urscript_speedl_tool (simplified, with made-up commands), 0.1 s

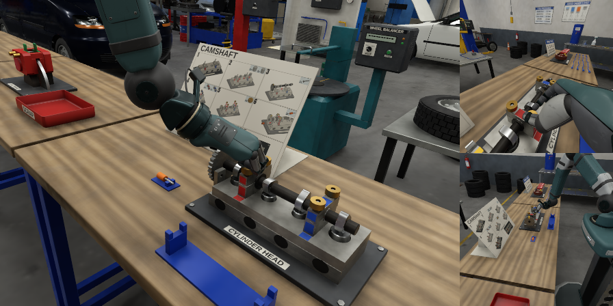R 57 299 543, 33 81 49, 84 0 -55, 4, tips 25 36 122, 16 65 125, 6 44 70. Base. Camera 1279, 3 45 89, 100 -7 0

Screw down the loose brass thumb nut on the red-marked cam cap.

speedl(in_tool([0.000, 0.000, 0.000, 0.00, 0.00, 0.00]), a=5)
rq_move(180)
set_thumb([-0.021, -0.034, -0.004])
set_index([0.001, -0.019, -0.002])
set_middle([0.000, 0.001, 0.017])
set_base([0.000, 0.000, 0.00])
